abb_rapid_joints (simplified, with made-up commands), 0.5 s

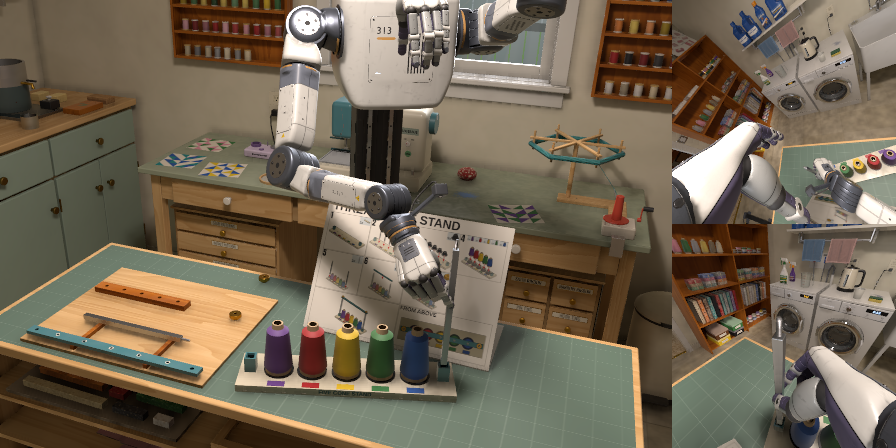R joints 30 10 -35 78 15 -48 60, 666 -23 198, 16 55 -82, 97 -24 3, 1, tips 15 36 124, 16 58 126, 6 45 63, -10 43 56, -22 41 51. L joints 111 2 -77 78 72 -98 73, 558 -96 635, 0 0 -100, -100 0 0, 96, tips 15 12 123, 21 -106 124, 4 -106 125, -13 -107 122, -28 -104 102. Torso joints 925. Base. Camera 1734 -419 840, -90 15 -40, 16 99 2
T_ROB_R: MoveAbsJ [30.1,10.2,-35.0,77.7,15.4,-48.2,59.9], v10, fine, tool0;
T_ROB_R: g_MoveTo 0.7;
T_ROB_R: Set_thumb [15.5,35.8,124.0];
T_ROB_R: Set_index [15.8,57.6,125.6];
T_ROB_R: Set_middle [6.4,45.2,62.7];
T_ROB_R: Set_ring [-10.0,43.0,55.5];
T_ROB_R: Set_little [-22.0,41.5,50.7];
T_ROB_L: MoveAbsJ [111.0,1.9,-77.2,77.6,71.6,-98.1,72.7], v10, fine, tool0;
T_ROB_L: g_MoveTo 96.0;
T_ROB_L: Set_thumb [15.1,12.0,123.1];
T_ROB_L: Set_index [21.1,-105.7,124.2];
T_ROB_L: Set_middle [4.0,-106.2,125.3];
T_ROB_L: Set_ring [-12.5,-106.9,121.6];
T_ROB_L: Set_little [-28.1,-104.4,102.2];
Set_torso [924.9];
Set_base [0.0,0.0,0.0];

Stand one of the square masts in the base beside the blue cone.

T_ROB_R: MoveAbsJ [29.6,10.0,-35.1,76.8,14.6,-46.9,59.9], v20, fine, tool0;
T_ROB_R: g_MoveTo 0.0;
T_ROB_R: Set_thumb [17.6,47.9,120.0];
T_ROB_R: Set_index [17.7,45.2,120.7];
T_ROB_R: Set_middle [6.4,45.2,62.5];
T_ROB_R: Set_ring [-10.1,43.2,55.2];
T_ROB_R: Set_little [-21.4,41.0,51.2];
T_ROB_L: MoveAbsJ [111.0,1.9,-77.2,77.7,71.6,-98.1,72.8], v10, fine, tool0;
